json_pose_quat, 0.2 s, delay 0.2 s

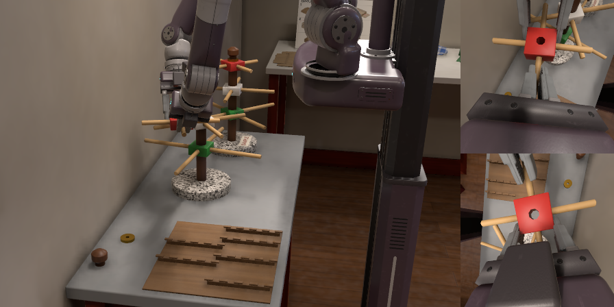R 438 102 256, -15 48 -87, 95 31 1, 57. L 406 190 270, 33 -61 -72, -94 -31 -17, 11. Base. Camera 70 1538 763, 15 -91 -38, -99 -17 1
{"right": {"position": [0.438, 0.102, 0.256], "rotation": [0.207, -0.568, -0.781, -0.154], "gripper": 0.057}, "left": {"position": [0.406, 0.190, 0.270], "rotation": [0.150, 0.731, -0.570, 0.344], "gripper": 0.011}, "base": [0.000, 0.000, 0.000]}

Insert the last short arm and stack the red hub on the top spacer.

{"right": {"position": [0.438, 0.103, 0.256], "rotation": [0.208, -0.568, -0.781, -0.155], "gripper": 0.047}, "left": {"position": [0.406, 0.190, 0.271], "rotation": [0.152, 0.730, -0.569, 0.347], "gripper": 0.034}}
